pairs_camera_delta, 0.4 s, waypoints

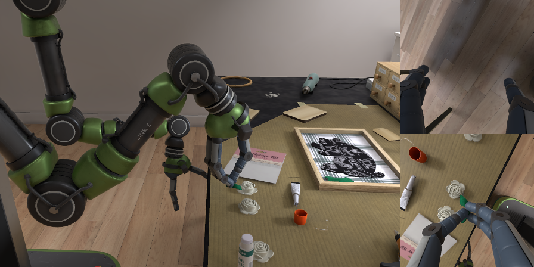R 59 86 712, 6 95 30, -90 18 -39, 0, tips 0 -7 146, 12 6 147, -12 7 147. L -20 201 1187, 49 84 24, -82 54 -20, 126, tips 0 75 145, 12 -74 147, -12 -74 147. Camera 1187, 0 -91 -41

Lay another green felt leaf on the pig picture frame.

R: position x=+140 y=-45 z=+39 rotation rx=-17.5 ry=-18.2 rz=-14.2 thumb thumb_x=+0 thumb_y=+7 thumb_z=-3 index index_x=+0 index_y=-6 index_z=-2 middle middle_x=+0 middle_y=-6 middle_z=-2 | L: position x=+0 y=+0 z=+0
